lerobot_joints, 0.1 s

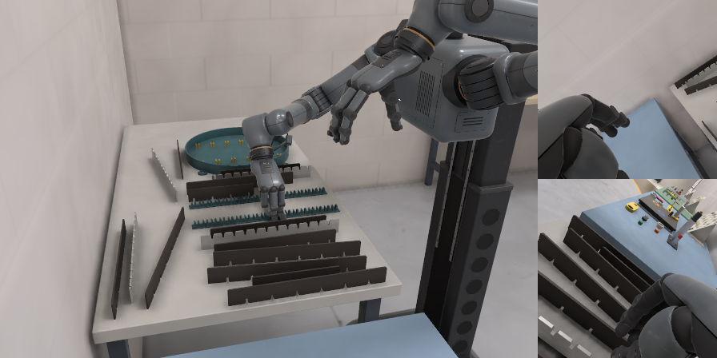R joints 47 25 -49 90 73 -69 -35, 541 58 105, -1 0 -100, -1 100 0, 11, tips 17 33 124, 25 60 125, 6 61 125, -13 40 67. L joints 69 126 -57 106 -69 64 -171, 469 416 454, 1 1 -100, -100 -9 -1, 96, tips 17 13 122, 29 -106 123, 6 -107 125, -18 -107 121. Torso joints 752. Base. Camera 813 1111 725, -21 -87 -44, -97 24 0
{"right_j1.pos": 46.6, "right_j2.pos": 25.5, "right_j3.pos": -48.6, "right_j4.pos": 90.3, "right_j5.pos": 73.4, "right_j6.pos": -69.0, "right_j7.pos": -35.1, "right_grip.pos": 11, "right_thumb_x.pos": 16.8, "right_thumb_y.pos": 33.1, "right_thumb_z.pos": 123.9, "right_index_x.pos": 24.7, "right_index_y.pos": 60.5, "right_index_z.pos": 124.7, "right_middle_x.pos": 5.6, "right_middle_y.pos": 60.6, "right_middle_z.pos": 124.5, "right_ring_x.pos": -13.1, "right_ring_y.pos": 40.1, "right_ring_z.pos": 66.6, "left_j1.pos": 69.2, "left_j2.pos": 125.7, "left_j3.pos": -56.7, "left_j4.pos": 106.0, "left_j5.pos": -68.6, "left_j6.pos": 63.7, "left_j7.pos": -170.6, "left_grip.pos": 100, "left_thumb_x.pos": 16.9, "left_thumb_y.pos": 12.6, "left_thumb_z.pos": 122.0, "left_index_x.pos": 29.1, "left_index_y.pos": -106.0, "left_index_z.pos": 123.5, "left_middle_x.pos": 5.6, "left_middle_y.pos": -106.9, "left_middle_z.pos": 124.6, "left_ring_x.pos": -18.0, "left_ring_y.pos": -107.0, "left_ring_z.pos": 121.0, "t1.pos": 751.7, "forward.pos": 0.0, "left.pos": 0.0, "turn_left.pos": 0.0}

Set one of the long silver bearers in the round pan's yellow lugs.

{"right_j1.pos": 46.3, "right_j2.pos": 24.0, "right_j3.pos": -49.8, "right_j4.pos": 87.6, "right_j5.pos": 72.9, "right_j6.pos": -67.4, "right_j7.pos": -37.9, "right_grip.pos": 11, "right_thumb_x.pos": 17.3, "right_thumb_y.pos": 32.6, "right_thumb_z.pos": 123.6, "right_index_x.pos": 24.5, "right_index_y.pos": 59.9, "right_index_z.pos": 124.9, "right_middle_x.pos": 5.6, "right_middle_y.pos": 60.8, "right_middle_z.pos": 124.6, "right_ring_x.pos": -13.1, "right_ring_y.pos": 40.0, "right_ring_z.pos": 67.1, "left_j1.pos": 69.3, "left_j2.pos": 125.8, "left_j3.pos": -56.6, "left_j4.pos": 106.0, "left_j5.pos": -68.5, "left_j6.pos": 63.7, "left_j7.pos": -170.5, "left_grip.pos": 100, "left_thumb_x.pos": 16.8, "left_thumb_y.pos": 12.6, "left_thumb_z.pos": 122.0, "left_index_x.pos": 29.1, "left_index_y.pos": -106.0, "left_index_z.pos": 123.5, "left_middle_x.pos": 5.6, "left_middle_y.pos": -106.9, "left_middle_z.pos": 124.6, "left_ring_x.pos": -18.0, "left_ring_y.pos": -107.0, "left_ring_z.pos": 121.0, "t1.pos": 751.7, "forward.pos": 0.0, "left.pos": 0.0, "turn_left.pos": 0.0}
